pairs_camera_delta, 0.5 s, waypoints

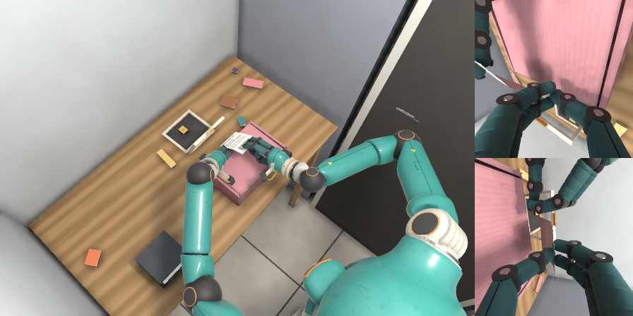R 38 -37 1212, -74 -42 53, -20 -62 -76, 0, tips 0 -7 144, 12 6 146, -12 6 146. L -50 -3 1239, 20 -20 96, -64 71 29, 0, tips 0 3 145, 12 -6 146, -12 -6 146. Base. Camera 2023, 3 -47 -88

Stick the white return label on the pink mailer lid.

R: position x=+7 y=+16 z=+16 rotation rx=-0.9 ry=-0.1 rz=-0.9 thumb thumb_x=+0 thumb_y=+7 thumb_z=-3 index index_x=+0 index_y=-6 index_z=-3 middle middle_x=+0 middle_y=-7 middle_z=-3 | L: position x=+0 y=+0 z=-1 rotation rx=+0.1 ry=+0.0 rz=-0.1 thumb thumb_x=+0 thumb_y=-1 thumb_z=+0 index index_x=+0 index_y=+2 index_z=-1 middle middle_x=+0 middle_y=+2 middle_z=+0 | base forward=+0 left=+0 turn_left=+0.0
